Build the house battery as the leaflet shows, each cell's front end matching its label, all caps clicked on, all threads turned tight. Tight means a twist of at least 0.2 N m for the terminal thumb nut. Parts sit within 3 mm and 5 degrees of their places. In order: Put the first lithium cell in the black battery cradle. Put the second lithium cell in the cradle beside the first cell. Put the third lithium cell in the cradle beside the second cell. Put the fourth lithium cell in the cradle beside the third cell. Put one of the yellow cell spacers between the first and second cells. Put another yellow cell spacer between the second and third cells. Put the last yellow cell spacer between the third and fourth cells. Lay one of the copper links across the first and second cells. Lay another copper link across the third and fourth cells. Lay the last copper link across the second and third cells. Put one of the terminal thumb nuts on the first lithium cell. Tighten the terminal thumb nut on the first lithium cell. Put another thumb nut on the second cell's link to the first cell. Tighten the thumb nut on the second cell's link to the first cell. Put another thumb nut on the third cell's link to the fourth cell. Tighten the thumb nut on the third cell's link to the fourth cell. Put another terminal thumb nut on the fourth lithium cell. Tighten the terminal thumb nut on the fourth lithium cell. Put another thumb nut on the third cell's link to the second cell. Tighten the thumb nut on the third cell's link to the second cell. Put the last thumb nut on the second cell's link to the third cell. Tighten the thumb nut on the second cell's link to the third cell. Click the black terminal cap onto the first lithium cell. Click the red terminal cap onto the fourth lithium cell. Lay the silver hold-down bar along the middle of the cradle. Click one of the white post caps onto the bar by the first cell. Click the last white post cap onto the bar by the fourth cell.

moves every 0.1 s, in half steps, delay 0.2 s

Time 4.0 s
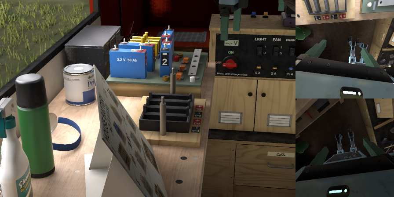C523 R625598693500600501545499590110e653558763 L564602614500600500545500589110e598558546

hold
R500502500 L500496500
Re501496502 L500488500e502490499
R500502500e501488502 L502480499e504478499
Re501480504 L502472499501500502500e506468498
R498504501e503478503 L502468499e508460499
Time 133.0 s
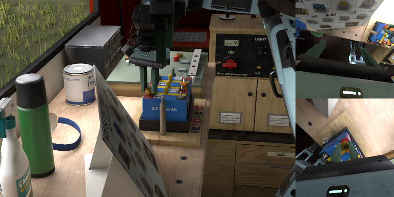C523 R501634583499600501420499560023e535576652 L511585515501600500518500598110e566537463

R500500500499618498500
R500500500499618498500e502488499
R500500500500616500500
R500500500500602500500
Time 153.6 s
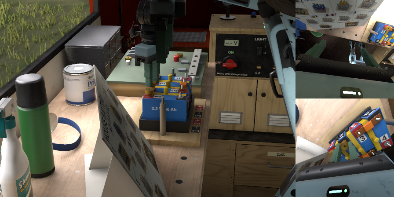C523 R503634596498600502564499577024e538566663 L511585515501600500518500598110e566537463

R500500500500514500500
hold
hold
R500500500500492500500
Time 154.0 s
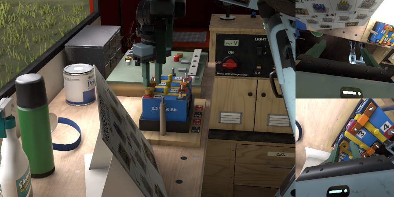C523 R503634596499600503578499562033e539566662 L511585516501600500518500598110e566537463

R500500500499476498500
R500500500499452498500e499504503
R498500501500418500500
R500500500500390500500e497512504
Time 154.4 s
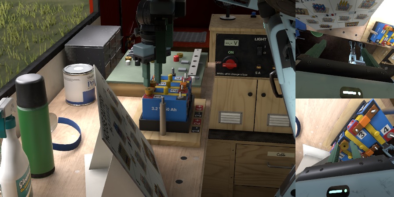C523 R503634596499600502570499571033e538566663 L511585515501600500518500598110e566537463

R500500500502382499500
R500500500502378499500
R500502500502378499500e498516505
R500500500502378499500
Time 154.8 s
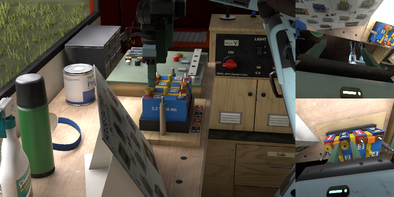C523 R503634596499600502499498600033e538568663 L511585516500600500518500598110e566537463

R500500500502382499500e499510503
R500500500502384499500
R500500500502384499500e499508503
R500502500502384499500
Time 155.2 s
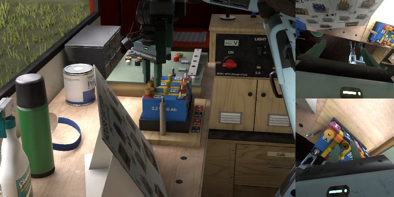C523 R503634596499600502422498562033e537572664 L511585515501600500518500598110e566537463

R498500501500386500500e499508503
R500500500499386498500
R500500500502384499500e500506500
R500502500502384499500
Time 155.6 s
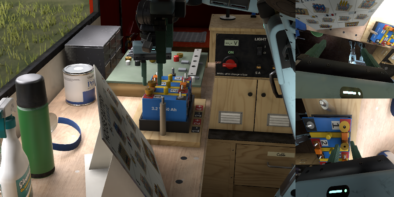C523 R503634596499600501402499482033e537574665 L511585515500600500518500598110e566537463

R500500500500384500500
R500500500500384500500e499506503
R498500501500384500500
R500500500502384499500
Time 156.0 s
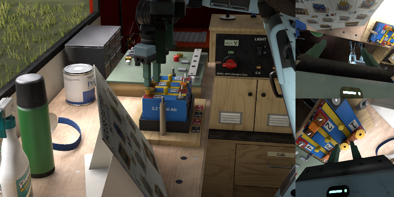C523 R503634596499600501449501414033e537576665 L511585515501600500518500598110e566537463

R500500500502386499500e500504500
R500500500500384500500
R500500500500394500500
R501502502500412500500e500502500
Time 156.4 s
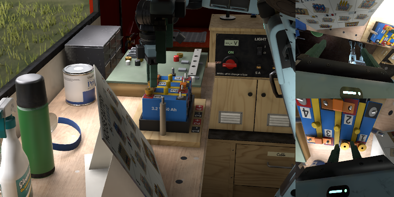C523 R503634596500600502532502405033e537578665 L511585515501600500518500598110e566537463

R500500500500440500467
R500498500500472500500
hold
R498500501
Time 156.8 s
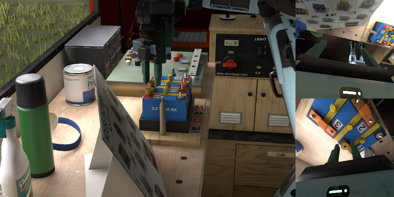C523 R503634596499600501577501437027e537578665 L511585516500600500518500598110e566536463

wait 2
R498500501500546500500
R498500501500592500500
R498500501500612500500e500492500
R498500501500614500500
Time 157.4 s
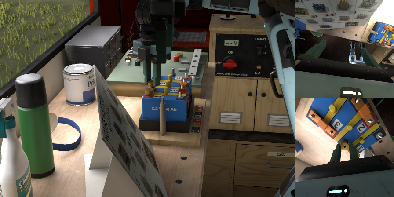C523 R503634596500600501570501428024e537578665 L511585515501600500518500598110e566537463

R498500501500616500500
R498500501501618502500e503490501
R498500501499618503500
R498500501498616501500e502486499
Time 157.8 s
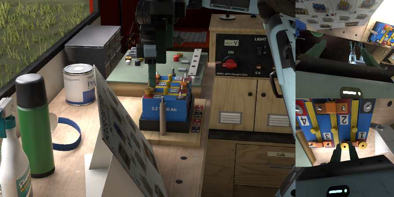C523 R503634596500600501494501400023e537578665 L511585515500600500518500598110e566537463

R498500501500616500500
R499500503500616500500
R499500503500616500500
R499500503500616500500e502486499
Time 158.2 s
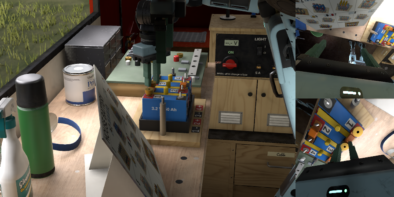C523 R503634596500600501420501440023e537575665 L511585515500600500518500598110e566536463

R499500503500616500500
R499500503500614500500
R499500503500616500500e502486499
R501500502500620500500
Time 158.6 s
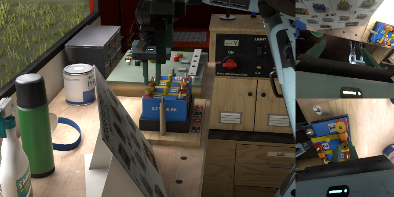C523 R503634596500600501402500521023e537573664 L511585515501600500518500598110e566536463

R501500502500620500500
R501500502500622500500e503482496
R501500502500622500500
R500500500501622502500
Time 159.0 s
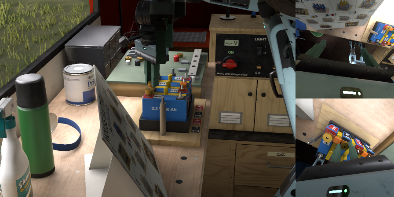C523 R503634596500600501453499588023e538571664 L511585515501600500518500598110e566537463

R500498500501614502500
R500498500498598501500e504482498
R500498500498576501500
R500498500500550500500
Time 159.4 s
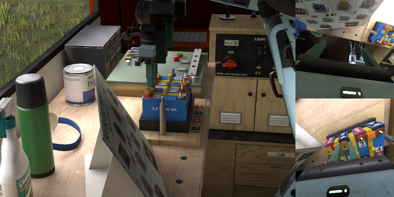C523 R503634596500600502538499593023e538568663 L511585516501600500518500598110e566537463

R500498500500526500510
hold
R500500500500502500500
hold
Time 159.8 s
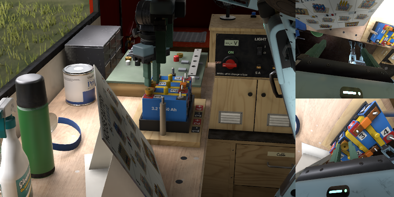C523 R503634596500600501571499570030e538566663 L511585516501600500518500598110e566537463

R500502500500490500500
R500500500500470500500
R500500500500448500500
R500500500500426500500e499508503
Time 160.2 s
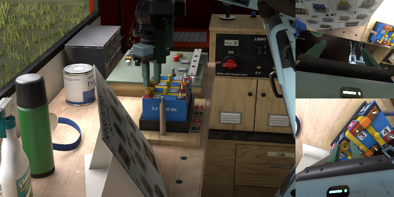C523 R503634596500600501570499571033e538566663 L511585515501600500518500598110e566537463

R501500502500408500500
R500500500500392500500
R500502500502382499500e497516504
R500500500503378501500
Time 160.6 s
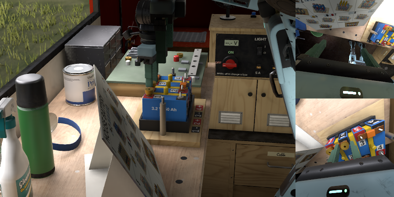C523 R503634596499600501526499597033e538568664 L511585515500600500518500598110e566536463

R500500500501378502500e498508501
R500500500500378500500
R500500500502380499500e498510501
R500502500502382499500
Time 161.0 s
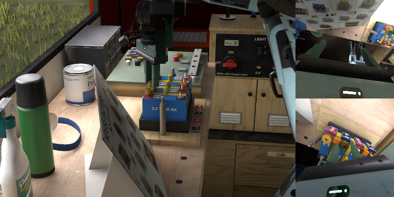C523 R503634596499600501442498581033e538571664 L511585515501600500518500598110e566537463

R500500500500384500500e498508501
R500500500500384500500
R500500500500384500500
R500502500502384499500e500508500
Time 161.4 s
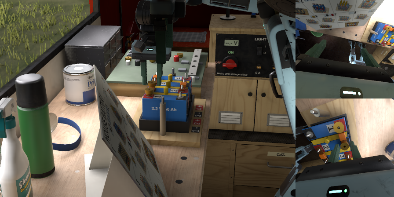C523 R503634596500600501400499507033e537574665 L511585515501600500518500598110e566537463

R498500501500384500500
R500500500500384500500
R501502502500384500500e498506501
R500500500501384502500
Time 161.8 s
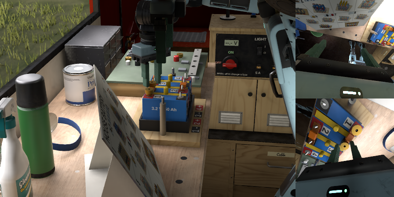C523 R503634596500600501429501430033e537576665 L511585515500600500518500598110e566537463

R500498500501386502500
R500500500500384500500e500504500
R500502500502386499500
R500500500500400500500
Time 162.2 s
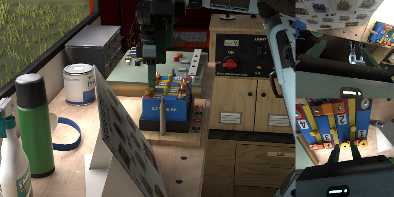C523 R503634596499600501507501400033e537578665 L511585515501600500518500598110e566537463

R500502500500418500467
R498500501500450500500
R500500500
hold
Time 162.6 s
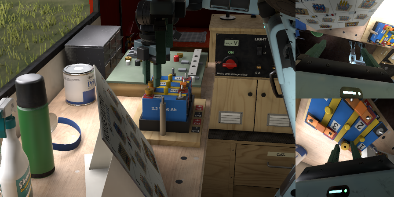C523 R503634596499600501572501431033e537579665 L511585515501600500518500598110e566537463

hold
hold
hold
hold
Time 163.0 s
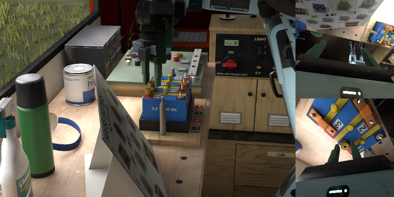C523 R503634596500600501578501437032e537580665 L511585515501600500518500598110e566537463

hold
hold
R498500501500534500500e500490500
R498500501500572500500
R498500501500596500500
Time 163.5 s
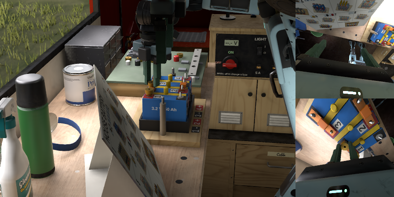C523 R503634596500600501576501435023e537580665 L511585515500600500518500598110e566537463

R498500501500610500500e502492499
R498500501500616500500
R498500501500616500500
R498500501500616500500e501492502
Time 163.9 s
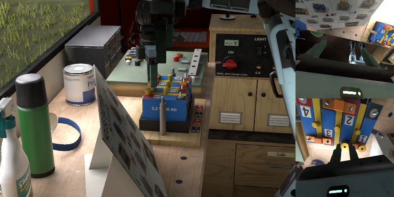C523 R503635596500600501513501401023e537578665 L511585515500600500518500598110e566537463

R498500501498618501500
R498500501498618501500
R499498503500616500500e502488499
R499498503500618500500
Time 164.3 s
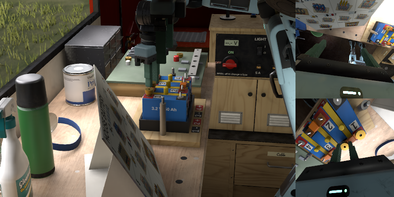C523 R503635596500600501435501424023e537577665 L511585515501600500518500598110e566537463

R499498503500618500500
R499498503500616500500e502486499
R499498503500616500500
R499498503500618500500
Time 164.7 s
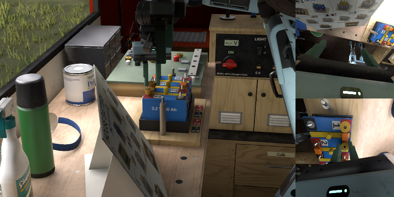C523 R503635596500600501400500500023e537575665 L511585515501600500518500598110e566537463

R499498503500620500500e502486499
R501498502500624500500
R501498502500624500500e503482496
R501498502500624500500
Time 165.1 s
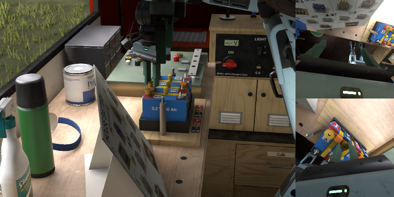C523 R503635596500600501435499576023e537572664 L511585515501600500518500598110e566537463

R501498502500622500500
R501498502500614500500e503484496
R500498500500600500500
R500498500500578500500
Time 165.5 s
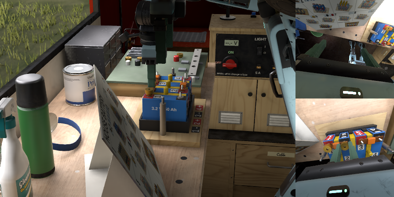C523 R503635596500600501519499598023e538570664 L511585515501600500518500598110e566537463

R500498500501548502500
R500498500501526502510
hold
hold
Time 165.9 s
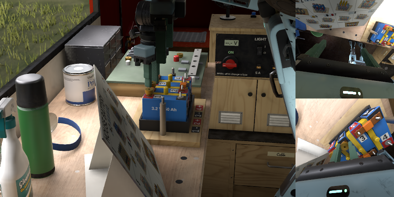C523 R503635596500600502563499578025e538568663 L511585516501600500518500598110e566537463

hold
R500500500500478500500
R500500500500432500500e499504503
R500502500500396500500
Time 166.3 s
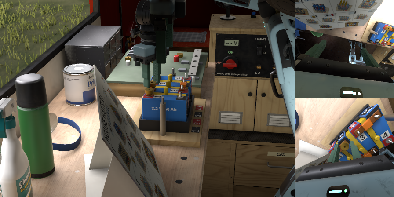C523 R503634596499600502564499577033e538567663 L511585516501600500518500598110e566537463

R500500500500382500500e497514504
R500500500502380499500
R500500500502378499500e498512501
R500502500502378499500
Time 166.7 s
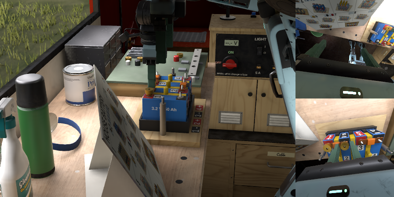C523 R503634596499600501494499600033e538570664 L511585516500600500518500598110e566537463

R500500500500378500500e498508501
R500500500500380500500
R501500502500382500500
R500500500502384499500e498510501
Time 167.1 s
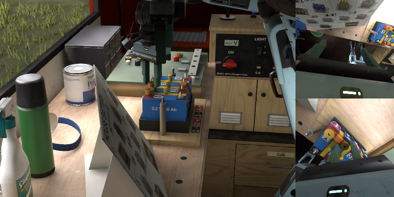C523 R503635596499600501418499558033e537572664 L511585515501600500518500598110e566537463

R500500500502384499500
R500500500500384500500e499504498
R500500500500386500500
R500500500501384502500
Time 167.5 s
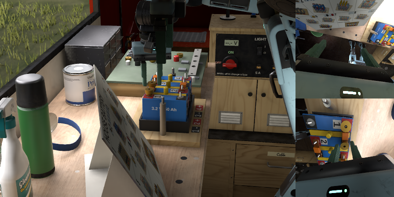C523 R503635596500600502403500476033e537575665 L511585515501600500518500598110e566537463

R500504500500384500500
R500500500500384500500e498504501
R500500500500384500500
R500498500501384502500
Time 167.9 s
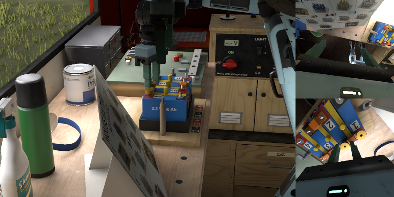C523 R503635596500600501455501411033e537577665 L511585515501600500518500598110e566537463

R500500500500384500500e500504500
R500502500502386499500
R500500500502400499500
R500500500500420500467
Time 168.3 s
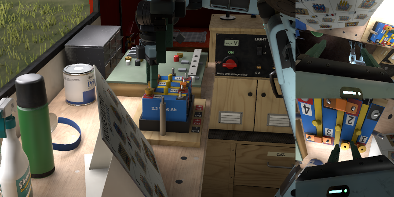C523 R503635596500600501538501408033e537578665 L511585516500600500518500598110e566537463

R500500500500450500500
hold
R498500501500498500500
hold
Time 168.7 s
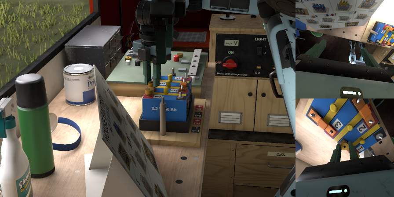C523 R503635596500600502578501437024e537580665 L511585515501600500518500598110e566537463

hold
R498500501500548500500e502492504
R498500501500598500500
R498500501500618500500e503490501
R498500501498618501500
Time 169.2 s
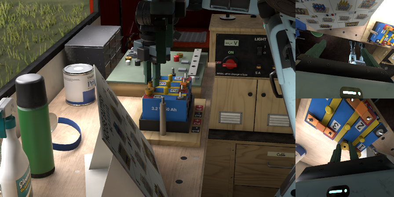C523 R503635596500600501561501421023e537579665 L511585515501600500518500598110e566537463

R498500501500616500500
R498500501500618500500e500490500
R498500501500618500500
R498500501501616502500
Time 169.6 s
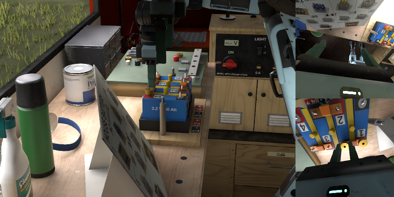C523 R503635596500600501480501402023e537578665 L511585515501600500518500598110e566536463

R498500501501616502500e503490501
R499500503498616501500
R498500501498616501500e502486499
R498500501500616500500
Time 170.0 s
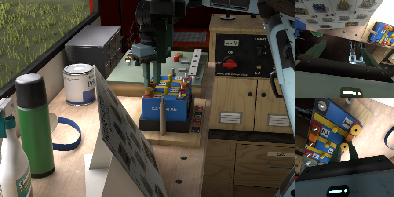C523 R503635596500600502413501451023e537576665 L511585515500600500518500598110e566537463

R498500501500618500500
R499500503500616500500e502488499
R499500503500618500500
R500500500500620500500
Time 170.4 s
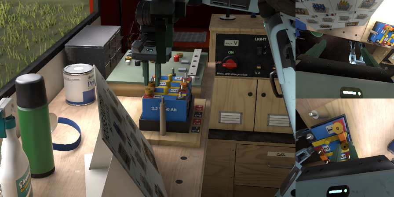C523 R503635596500600501406499534023e537574665 L511585515501600500518500598110e566537463

R500500500500622500500e501486497
R500500500500622500500
R500500500500622500500
R500500500500620500500e504484498
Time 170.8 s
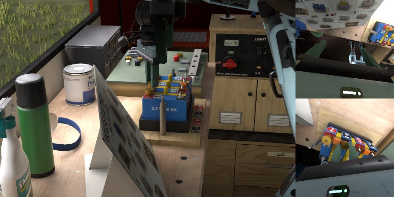C523 R503635596500600501467499594023e538572664 L511585516501600500518500598110e566537463

R500500500500612500500
R500500500500590500500
R500500500500568500500
R500500500500548500500e504488498
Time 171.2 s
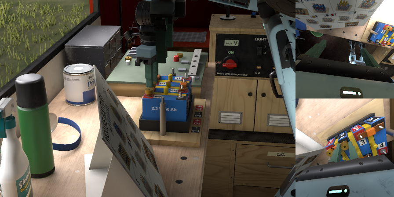C523 R503635596500600502548499588023e538569663 L511585516500600500518500598110e566537463

R500500500501530502500
R500500500501514502500
hold
hold
